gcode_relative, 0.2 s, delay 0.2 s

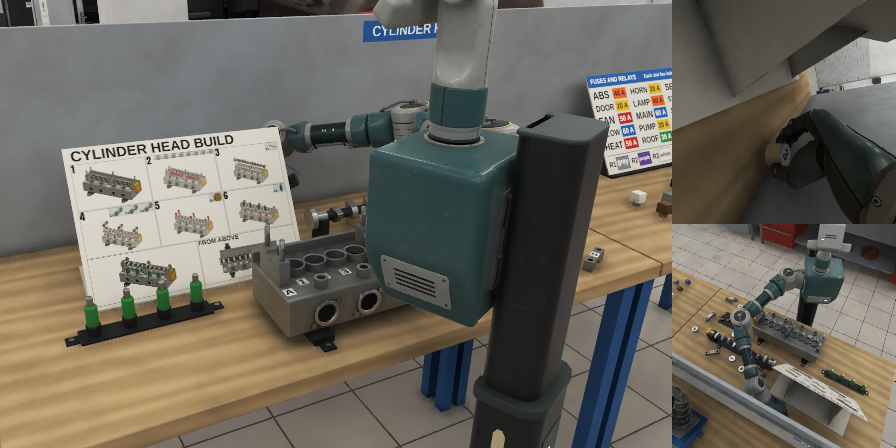R 722 -176 39, 53 0 -85, 8 100 5, 28, tips 15 24 124, 24 67 126, 7 67 125, -10 40 59, -21 39 53. Base. Camera -315 764 640, 54 -73 -42, -80 -60 3

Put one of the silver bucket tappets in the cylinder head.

G91 G1 X-20.6 Y-20.4 Z13.0 A0.0 B0.0 C0.0 S13.2
M100 (ring) -0.9 0.7 -0.5
